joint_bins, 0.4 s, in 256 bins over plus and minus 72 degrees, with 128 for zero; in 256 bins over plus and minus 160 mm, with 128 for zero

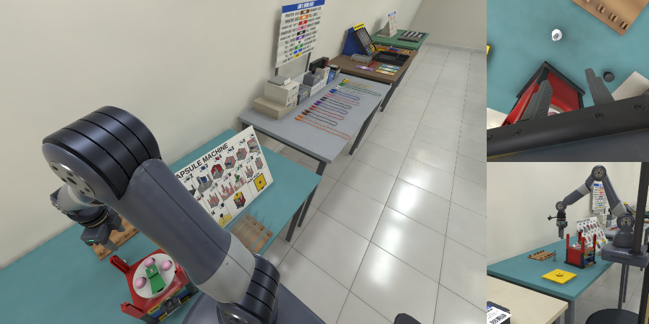R joints -19 37 89 0 54 -28, 484 147 947, -1 0 -100, 73 -69 -1, 52. Torso joints 531. Base. Camera -5 92 1560, 47 -54 -70, -75 -66 0

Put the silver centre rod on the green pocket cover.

122 145 118 127 120 113 120 128 128 128 128
